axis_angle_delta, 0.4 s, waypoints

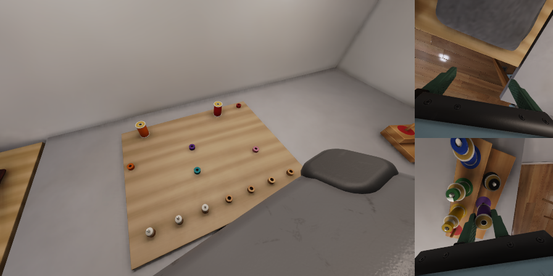R 81 -849 103, 0 0 -100, -100 -6 0, 30. L 352 507 181, 0 0 -100, 0 -100 0, 110. Base. Head -30 50. Camera 206 -38 423, 56 -32 -77, -50 -87 0

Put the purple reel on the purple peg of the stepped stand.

right position: 0.3 0.0 -1.9; gripper: 0.0
left position: 0.0 0.0 0.0
base: 0.0 0.0 0.0
head: 0.1 0.0
